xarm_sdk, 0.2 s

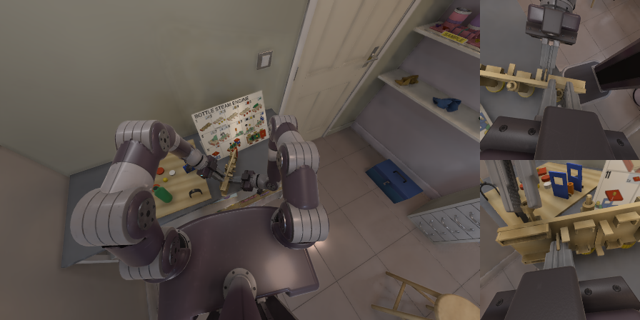R 360 -39 65, 40 81 -42, 89 -45 0, 4. L 350 10 136, -27 -55 -79, -90 44 0, 15. Base. Camera 10 -14 836, 51 -10 -85, -19 -98 0
right.set_servo_cartesian([359.6, -38.6, 64.6, -179.6, -65.1, 63.0])
right.set_gripper_position(35)
left.set_servo_cartesian([349.6, 9.8, 135.5, -180.0, -37.8, -115.8])
left.set_gripper_position(139)
base.move(0.0, 0.0, 0.0)

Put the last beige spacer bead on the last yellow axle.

right.set_servo_cartesian([359.8, -38.7, 64.9, -179.8, -65.3, 63.3])
right.set_gripper_position(0)
left.set_servo_cartesian([349.6, 9.7, 130.7, -179.9, -37.8, -115.9])
left.set_gripper_position(0)
base.move(0.0, -0.1, 0.0)
